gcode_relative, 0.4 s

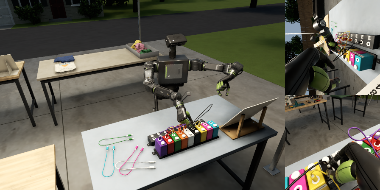R 755 5 128, 29 62 -73, 91 -42 -1, 0, tips 15 36 124, 16 59 125, 6 44 64, -10 43 57, -22 42 52. L 631 243 276, 71 -9 -70, 13 99 0, 13, tips 15 -27 124, 15 -67 125, 6 -44 74, -10 -40 66, -22 -39 60. Base. Camera 1755 -349 935, -87 3 -49, 5 100 -4

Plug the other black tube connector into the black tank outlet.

T1 G91 G1 X0.0 Y0.0 Z0.0 A0.0 B0.0 C0.0 S0.0
T1 M100 (thumb) 0.2 5.5 -2.3
T1 M100 (index) 1.2 -6.3 -2.5
T1 M100 (middle) 0.1 1.0 -1.1
T2 G91 G1 X0.0 Y0.0 Z0.0 A0.0 B0.0 C0.0 S13.0
